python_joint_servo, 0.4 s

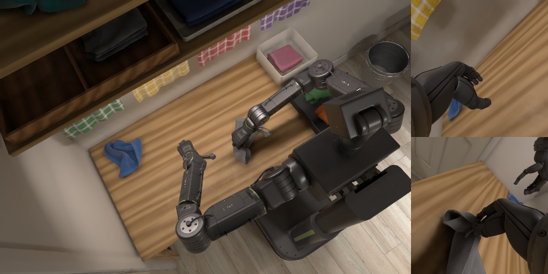R joints 68 6 -102 92 67 -41 0, 360 168 889, 0 0 -100, -2 100 0, 0, tips 17 38 103, 19 52 107, 2 46 105, -11 40 103, -23 42 92. L joints 25 95 -54 123 36 -30 58, 430 380 967, 11 -1 -99, -99 9 -11, 42, tips 12 -12 104, 18 -67 105, 3 -67 105, -10 -67 102, -23 -69 92. Torso joints 802. Base. Camera -59 452 2288, 36 -11 -93, -52 -85 -10
right.servo_j([1.180, 0.102, -1.777, 1.611, 1.163, -0.709, 0.003])
right.gripper.move(0.000)
right.move_thumb(0.017, 0.038, 0.103)
right.move_index(0.019, 0.052, 0.107)
right.move_middle(0.002, 0.046, 0.105)
right.move_ring(-0.011, 0.040, 0.103)
right.move_little(-0.023, 0.042, 0.092)
left.servo_j([0.432, 1.657, -0.949, 2.152, 0.628, -0.520, 1.013])
left.gripper.move(0.042)
left.move_thumb(0.012, -0.012, 0.104)
left.move_index(0.018, -0.067, 0.105)
left.move_middle(0.003, -0.067, 0.105)
left.move_ring(-0.010, -0.067, 0.102)
left.move_little(-0.023, -0.069, 0.092)
torso.move(0.802)
base.move(0.000, 0.000, 0.000)

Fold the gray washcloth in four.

right.servo_j([1.133, 0.024, -1.832, 1.475, 1.228, -0.638, -0.148])
right.move_thumb(0.017, 0.064, 0.087)
right.move_index(0.016, 0.027, 0.096)
right.move_middle(0.004, 0.037, 0.100)
left.servo_j([0.433, 1.658, -0.948, 2.154, 0.628, -0.522, 1.013])
left.move_index(0.018, -0.067, 0.106)
left.move_ring(-0.010, -0.068, 0.102)
left.move_little(-0.023, -0.069, 0.091)
